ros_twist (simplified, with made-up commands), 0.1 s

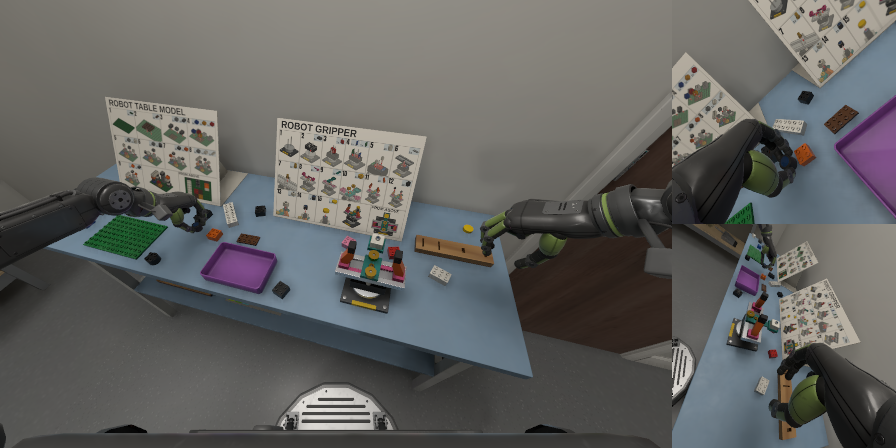R 343 -307 1041, 2 -1 -100, 64 77 0, 37, tips 15 21 124, 24 73 126, 6 73 125, -10 40 66, -21 39 60. L 537 394 897, 1 1 -100, -94 35 0, 14, tips 15 -33 123, 24 -63 125, 6 -63 125, -10 -42 57, -22 -41 52. Base. Head 0 49. Camera 100 0 1403, 66 0 -75, 0 -100 0

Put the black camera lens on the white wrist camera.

right_twist: {linear: {x: 0.000, y: 0.000, z: 0.000}, angular: {x: 0.00, y: 0.00, z: 0.00}}
right_gripper: {position: 0.037}
right_thumb: {thumb_x: 0.000, thumb_y: 0.000, thumb_z: 0.000}
right_index: {index_x: 0.000, index_y: 0.000, index_z: 0.000}
right_middle: {middle_x: 0.000, middle_y: 0.000, middle_z: 0.000}
right_ring: {ring_x: 0.000, ring_y: 0.000, ring_z: 0.000}
right_little: {little_x: 0.000, little_y: 0.000, little_z: 0.000}
left_twist: {linear: {x: -0.050, y: -0.197, z: 0.047}, angular: {x: 0.01, y: -0.01, z: -0.73}}
left_gripper: {position: 0.000}
left_thumb: {thumb_x: -0.001, thumb_y: -0.019, thumb_z: -0.010}
left_index: {index_x: 0.000, index_y: 0.000, index_z: 0.000}
left_middle: {middle_x: 0.000, middle_y: 0.000, middle_z: 0.000}
left_ring: {ring_x: -0.005, ring_y: -0.007, ring_z: -0.009}
left_little: {little_x: 0.000, little_y: 0.000, little_z: 0.000}
cmd_vel: {linear: {x: 0.000, y: 0.000}, angular: {z: 0.00}}
head: {pan: 0.00, tilt: 0.00}
